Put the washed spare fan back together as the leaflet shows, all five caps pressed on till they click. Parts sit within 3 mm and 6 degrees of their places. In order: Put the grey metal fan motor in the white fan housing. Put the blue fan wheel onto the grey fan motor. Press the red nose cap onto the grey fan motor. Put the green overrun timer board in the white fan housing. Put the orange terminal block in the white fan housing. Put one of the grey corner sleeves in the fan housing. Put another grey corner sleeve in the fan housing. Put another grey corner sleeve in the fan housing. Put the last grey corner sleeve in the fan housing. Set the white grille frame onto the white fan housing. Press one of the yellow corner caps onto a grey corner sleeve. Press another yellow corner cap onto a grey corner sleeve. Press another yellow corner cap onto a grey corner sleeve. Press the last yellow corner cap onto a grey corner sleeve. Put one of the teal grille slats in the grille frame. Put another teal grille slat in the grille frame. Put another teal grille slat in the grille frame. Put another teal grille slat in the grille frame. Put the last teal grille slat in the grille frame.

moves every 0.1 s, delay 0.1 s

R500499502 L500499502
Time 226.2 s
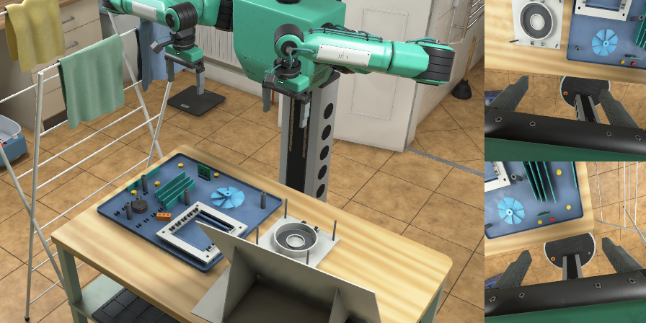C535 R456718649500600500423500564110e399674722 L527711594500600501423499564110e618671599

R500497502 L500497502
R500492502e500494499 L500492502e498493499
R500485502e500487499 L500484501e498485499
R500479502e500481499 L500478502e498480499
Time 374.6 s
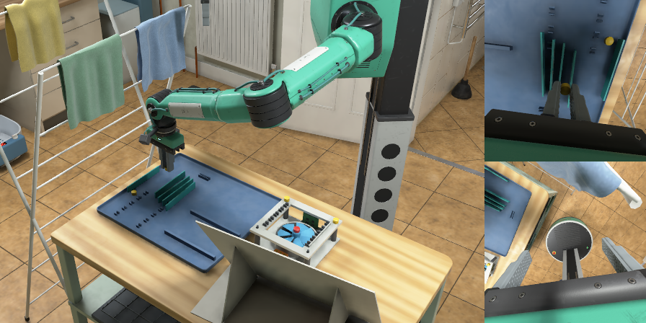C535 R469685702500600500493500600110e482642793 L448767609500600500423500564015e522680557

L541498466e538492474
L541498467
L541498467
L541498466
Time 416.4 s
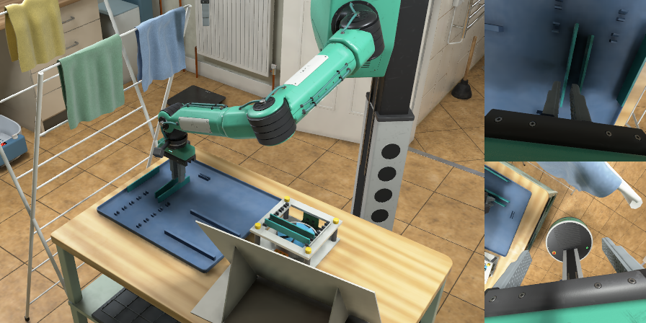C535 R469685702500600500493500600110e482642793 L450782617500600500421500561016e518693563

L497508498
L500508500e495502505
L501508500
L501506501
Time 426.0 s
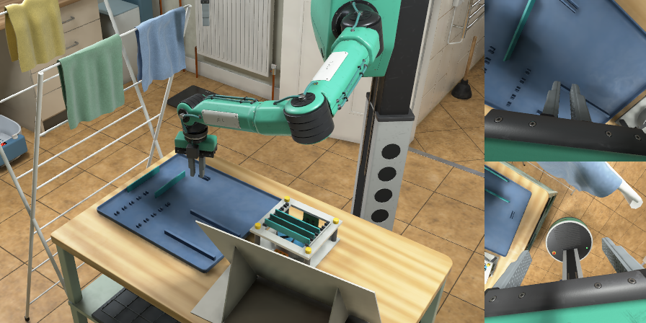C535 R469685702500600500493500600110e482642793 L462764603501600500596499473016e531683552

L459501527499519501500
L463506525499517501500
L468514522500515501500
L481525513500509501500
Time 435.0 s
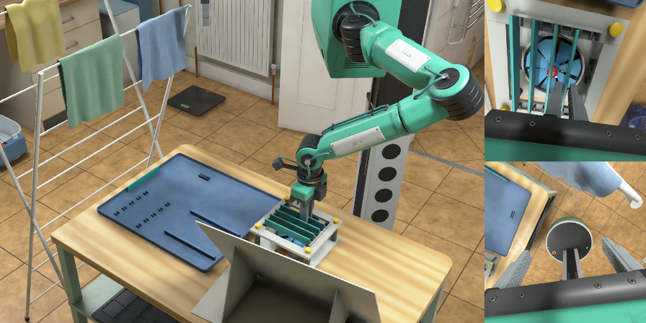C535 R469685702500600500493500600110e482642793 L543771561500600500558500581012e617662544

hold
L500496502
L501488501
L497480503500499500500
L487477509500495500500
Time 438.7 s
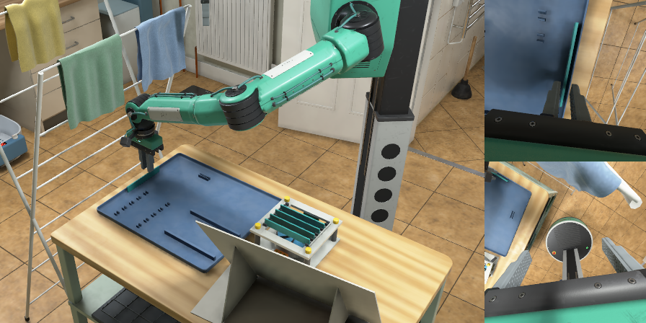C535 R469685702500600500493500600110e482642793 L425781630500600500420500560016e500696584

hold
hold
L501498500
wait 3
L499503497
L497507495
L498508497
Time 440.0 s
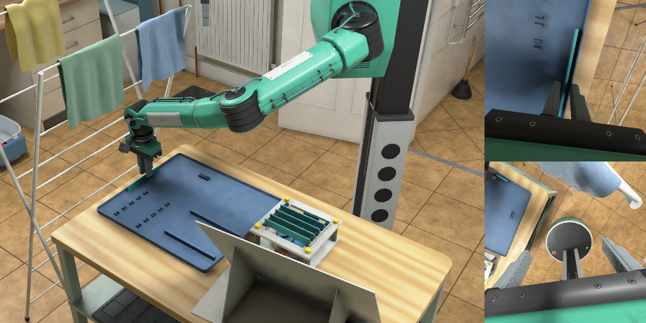C535 R469685702500600500493500600110e482642793 L423786629501600500420501559016e500699586

hold
hold
L501498500500500500484
hold
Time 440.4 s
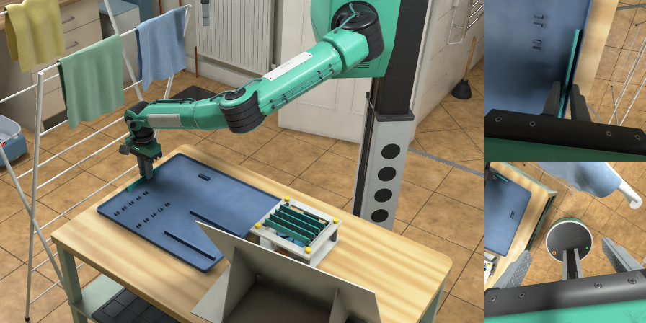C535 R469685702500600500493500600110e482642793 L423787629501600500420501559013e500699586

hold
L501499501
hold
hold
L501491500
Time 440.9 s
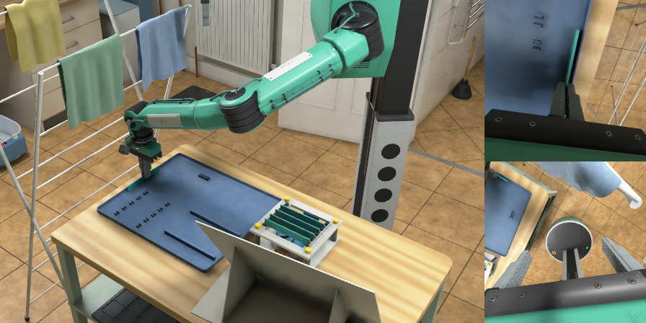C535 R469685702500600500493500600110e482642793 L423787629501600500420501559003e500699586

L501481500e498489498
L502468500e498483495
L504460499500501500500e500481491
L512460495500504500500
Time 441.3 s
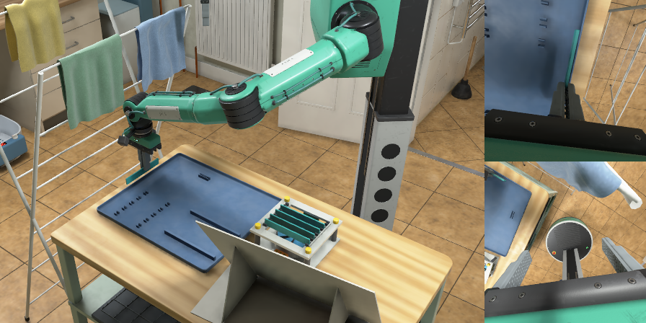C535 R469685702500600500493500600110e482642793 L424774628500600500420500560003e500692582

L524465489500508500500
L537478482500513500500
L545491477500516499500
L549497475500517499500e532493466
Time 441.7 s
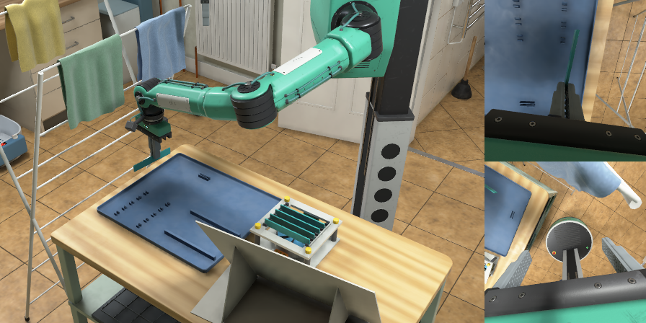C535 R469685702500600500493500600110e482642793 L438764621500600500432500573003e511687568

L549498476500518499500e535492467
L549498476500518499500e537493469
L549498476500517499500e539494471
L549497476500517499500e541494473
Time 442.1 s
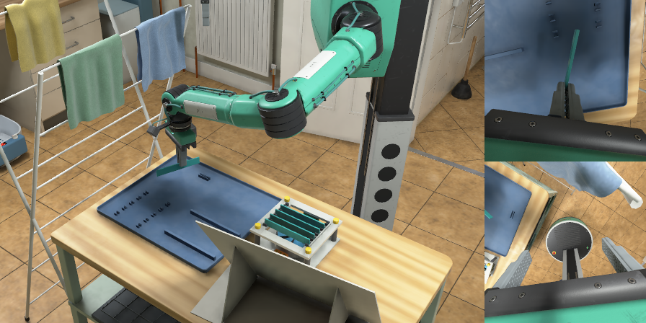C535 R469685702500600500493500600110e482642793 L459763610500600500454500589003e528683553

L550498476500518499500e541492476
L549498476500518500500
L548497476500517500500
L549497476499517499500
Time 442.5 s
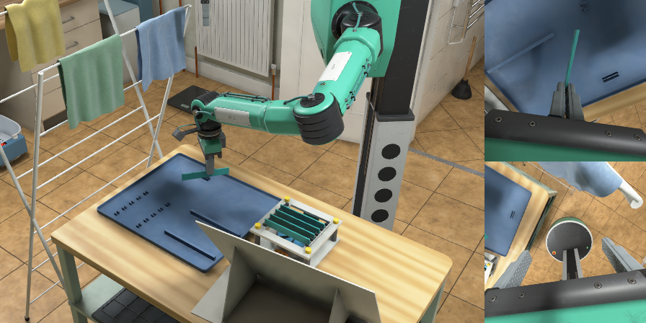C535 R469685702500600500493500600110e482642793 L481763599500600500479500598003e549679543

L549497477499518499500
L548497477500518500500
L548497477500517500500
L548497477500517500500
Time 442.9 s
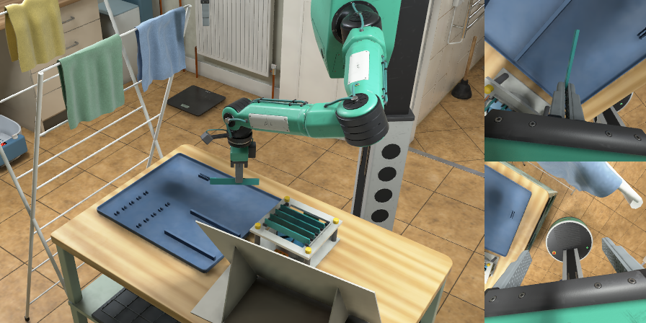C535 R469685702500600500493500600110e482642793 L502762589500600500506500600003e573675537

L548497477500517499500
L548497476500517499500
L548497476499517500500
L548497477499517500500e556486510
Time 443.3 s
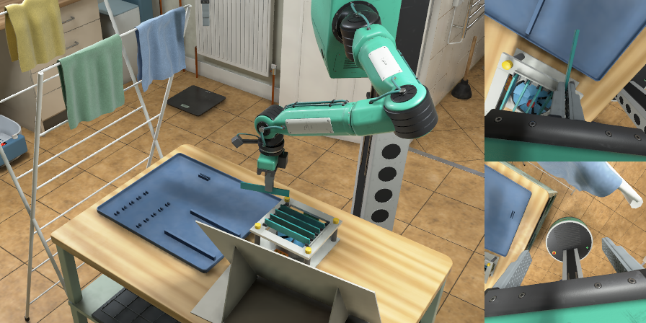C535 R469685702500600500493500600110e482642793 L523761578500600500532500595003e598668538

L548497477500517500500e556487515
L545497478500517500500
L541499480500515500500
L528505487500510500500
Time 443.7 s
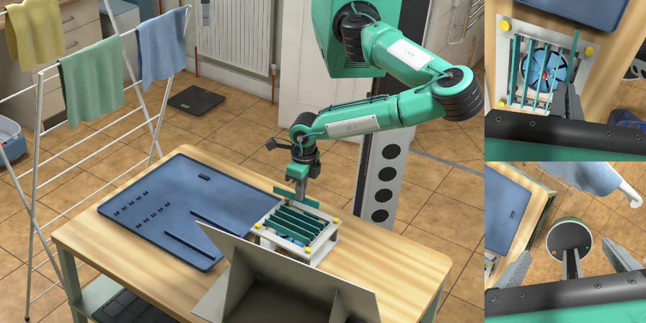C535 R469685702500600500493500600110e482642793 L543760568500600500555500584003e622661546

L514510494499505499500
L504507498
L501502500
hold
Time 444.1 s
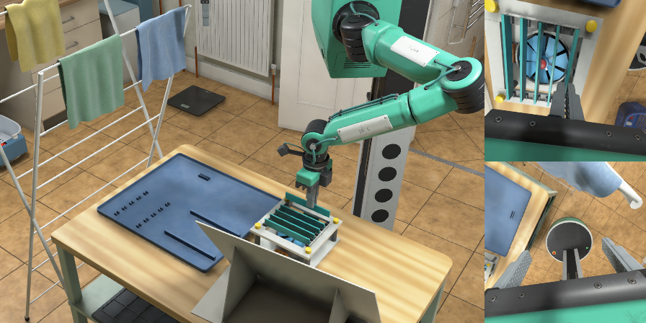C535 R469685702500600500493500600110e482642793 L546763566501600499559500581003e623660547

hold
hold
hold
hold
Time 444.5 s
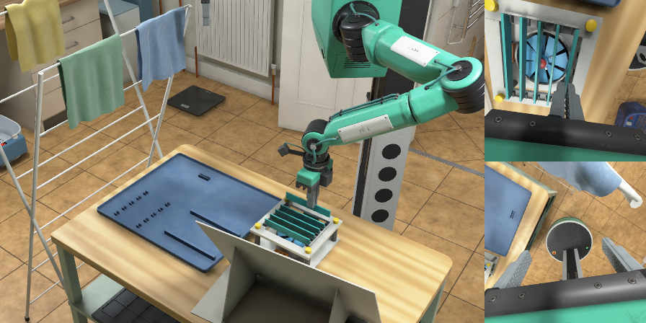C535 R469685702500600500493500600110e482642793 L547763566501600499559500581003e623659547

hold
hold
L500499502
hold
hold
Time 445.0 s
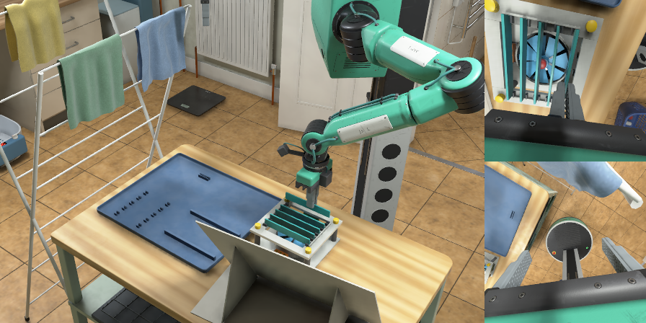C535 R469685702500600500493500600110e482642793 L546763566501600499559500581003e622660546

L501499501
hold
L501502501
L501506501
L501508501
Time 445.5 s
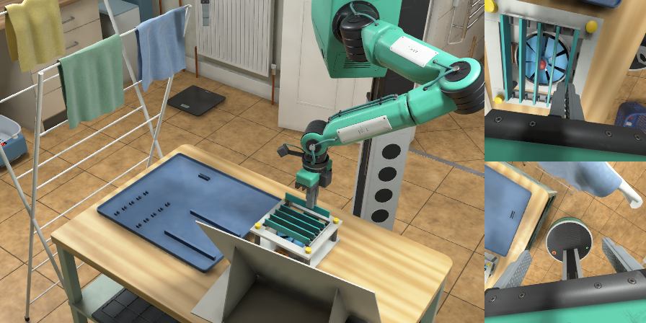C535 R469685702500600500493500600110e482642793 L546765566501600499558500581003e621660546

L501508501
L501506501e497505498
L501502501500500501500
hold
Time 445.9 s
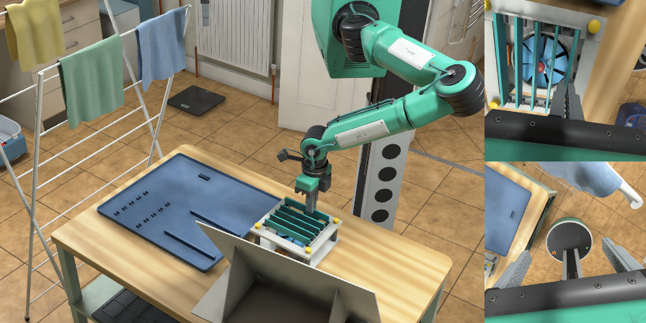C535 R469685702500600500493500600110e482642793 L546768566500600499559500581003e620661545

hold
hold
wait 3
L501500501
L501502501
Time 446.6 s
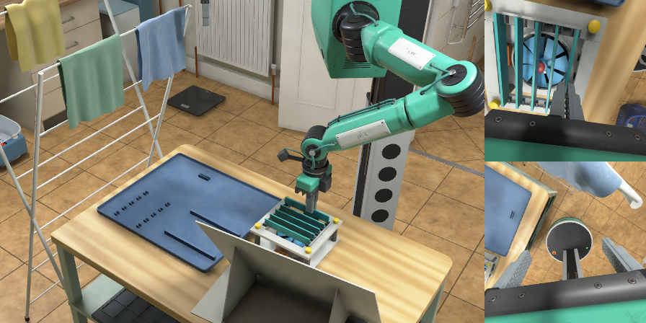C535 R469685702500600500493500600110e482642793 L546768566500600499559500581003e620661545

L501503501
L501504501
L500504501
L500504501
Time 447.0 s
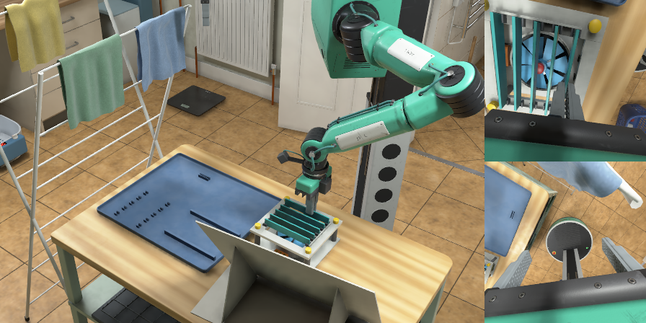C535 R469685702500600500493500600110e482642793 L546770566500600499559500581003e619661545

L501503501
L501499501
hold
hold
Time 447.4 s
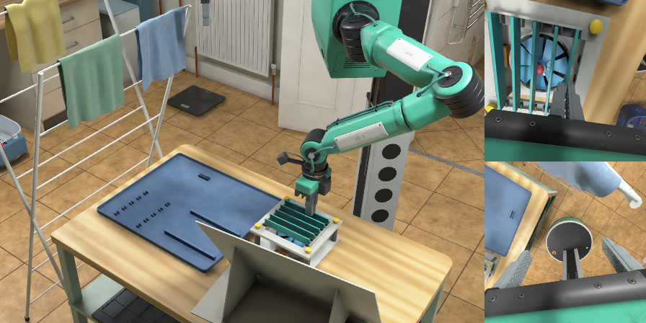C535 R469685702500600500493500600110e482642793 L546770566500600499559501581003e619661545

hold
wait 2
L501499501500500500510
L501499501500500500509
hold
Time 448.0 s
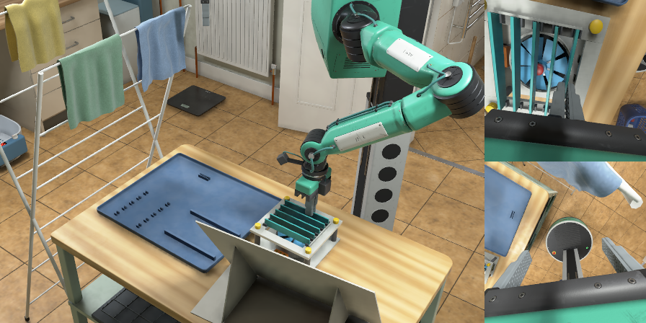C535 R469685702500600500493500600110e482642793 L546770566500600499559500581013e619661545

hold
L501498501
L501492501
L501485501
L502476501
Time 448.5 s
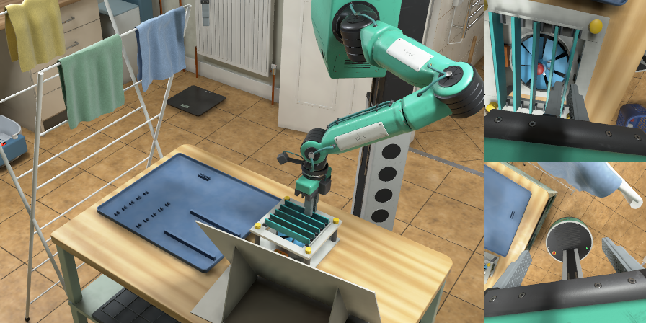C535 R469685702500600500493500600110e482642793 L546768566500600499559500581012e620661546

L504468499500500500540
L512465493500500500540e529491516
L520464487500500500540e536490522
L523467484500500500537e534487523
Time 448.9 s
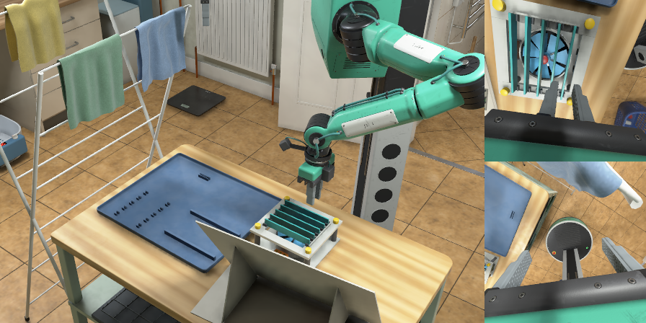C535 R469685702500600500493500600110e482642793 L550754564500600500559500581043e633656553

L522472485e529488522
L517480489e520493517
L511487493
L505493497
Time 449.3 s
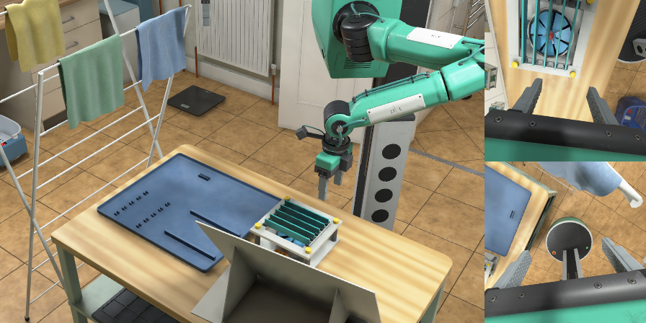C535 R469685702500600500493500600110e482642793 L558744558500600500559500581070e643652561

hold
hold
hold
hold
L501499501499500500500
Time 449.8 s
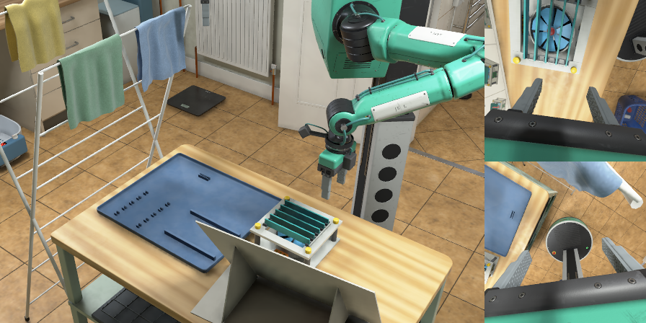C535 R469685702500600500493500600110e482642793 L558743557500600500559500581070e644652561

hold
hold
hold
hold
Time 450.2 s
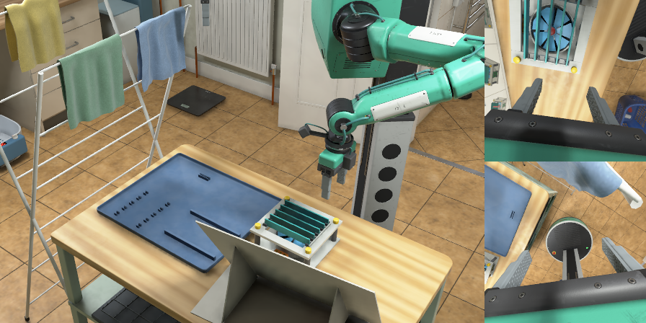C535 R469685702500600500493500600110e482642793 L558743557500600499559501581070e644652561

hold
hold
hold
hold
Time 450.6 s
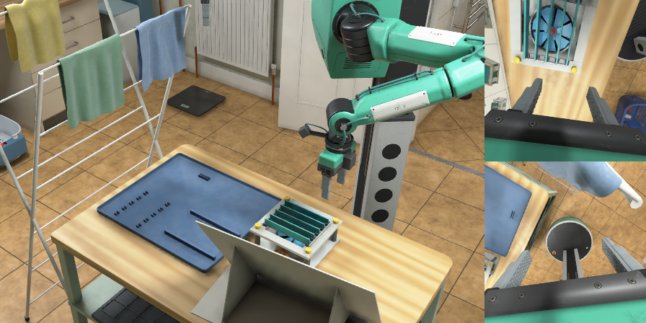C535 R469685702500600500493500600110e482642793 L558743557500600499559501581070e644652561

hold
hold
hold
hold
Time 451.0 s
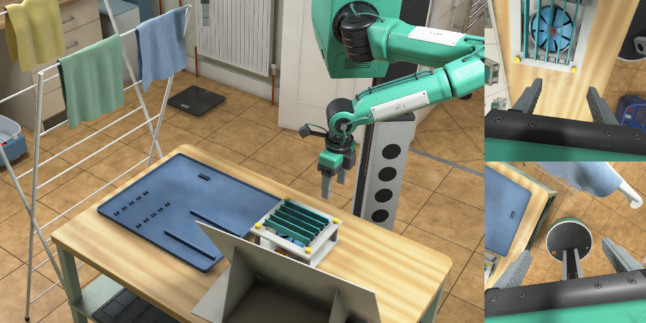C535 R469685702500600500493500600110e482642793 L558743557500600499559501581070e644652561

done
